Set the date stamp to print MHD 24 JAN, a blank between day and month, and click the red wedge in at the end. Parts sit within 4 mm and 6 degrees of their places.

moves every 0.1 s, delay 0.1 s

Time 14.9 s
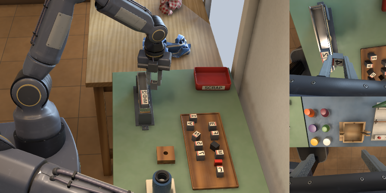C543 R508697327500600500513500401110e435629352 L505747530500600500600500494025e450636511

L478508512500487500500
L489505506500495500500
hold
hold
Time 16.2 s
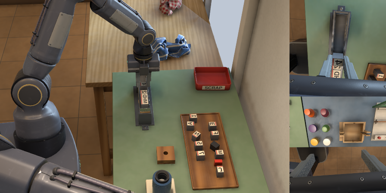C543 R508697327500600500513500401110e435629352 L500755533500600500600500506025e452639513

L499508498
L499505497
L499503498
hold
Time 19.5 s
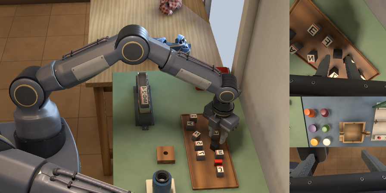C543 R508697327500600500513500401110e435629352 L562767480500600500569500427035e492673488

hold
hold
hold
L499499502
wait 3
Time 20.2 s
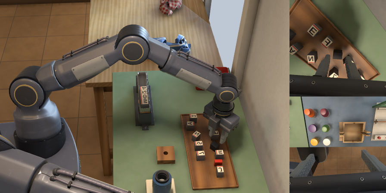C543 R508697327500600500513500401110e435629352 L562767480500600500569500427035e492673488

L498508500
L498516499
L498519500
L499515500
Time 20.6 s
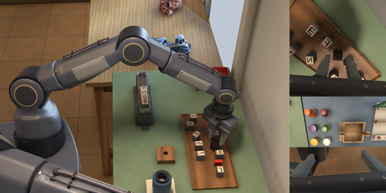C543 R508697327500600500513500401110e435629352 L562771480500600500569500427035e493675488

L499510501
L499506500500500500485
hold
hold
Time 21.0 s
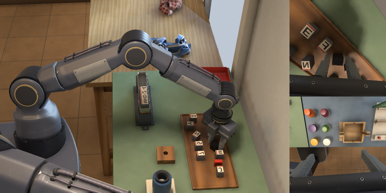C543 R508697327500600500513500401110e435629352 L562775480500600500569500427035e494678487

L499499501
hold
hold
L499497500
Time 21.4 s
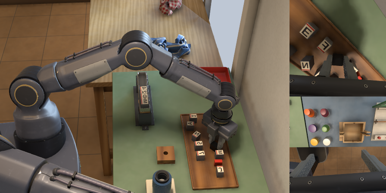C543 R508697327500600500513500401110e435629352 L562775480500600500569500427025e494677487

L499486500
L497473502
L490458508500497500500
L481452517500493500500
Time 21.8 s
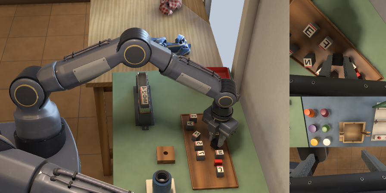C543 R508697327500600500513500401110e435629352 L561768480500600500569500428025e491671488

L469456528500489500500
L459467537500485500500
L453477542499481500500
L452483543499479501500
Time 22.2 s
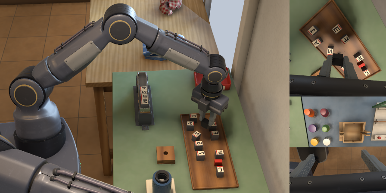C543 R508697327500600500513500401110e435629352 L548752492501600500581499441025e477652496

L451487544500478501500
L452490544500478501500
L451493544500477500500
L451496544500478500500
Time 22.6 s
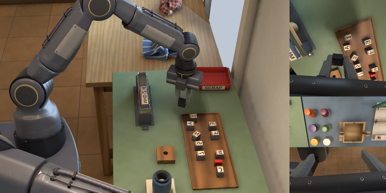C543 R508697327500600500513500401110e435629352 L529747511500600500595500469025e463642504

L450498545500480501500
L451501545500482501500
L456504540500485500500
L463506532500489500500
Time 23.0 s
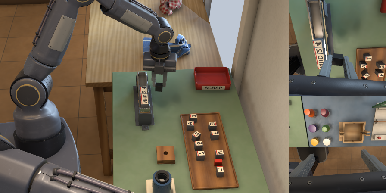C543 R508697327500600500513500401110e435629352 L510747529500600499600500497025e452637510

L472507524501493500500
L482506516
L491503508500499500500
L496501503
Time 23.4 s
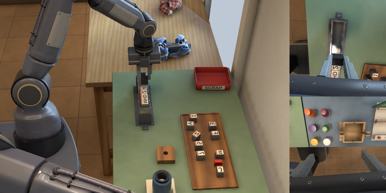C543 R508697327500600500513500401110e435629352 L500750539500600500600500506025e449637513

hold
hold
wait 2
L499500499
L499500498
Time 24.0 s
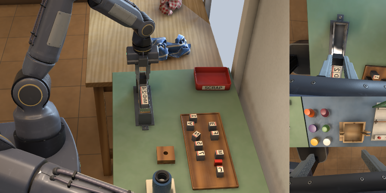C543 R508697327500600500513500401110e435629352 L499750539500600500600500506025e449637513

hold
hold
hold
L500505501
L500511502
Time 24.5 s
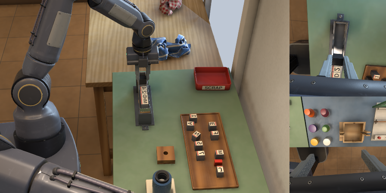C543 R508697327500600500513500401110e435629352 L499751539500600500600500506025e449637513

L499514501e508507506
L499513500e507506505
L499512499e507505504
L499510498
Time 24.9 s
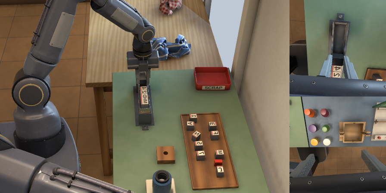C543 R508697327500600500513500401110e435629352 L499757539500600500600500506025e452640515

L499508498
L499505497
hold
L500501499
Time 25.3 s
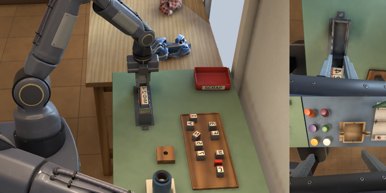C543 R508697327500600500513500401110e435629352 L499759538500600500600500506025e454640515

hold
hold
L499500500
hold
hold
hold
L499499500
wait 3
L499500500500500500510
hold
hold
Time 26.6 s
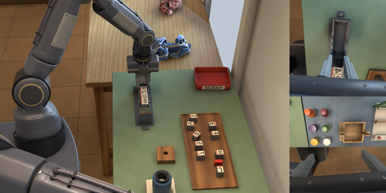C543 R508697327500600500513500401110e435629352 L499759538500600500600500506025e454640515

hold
L499497500
L500486499500501500500
L504478494500503500500
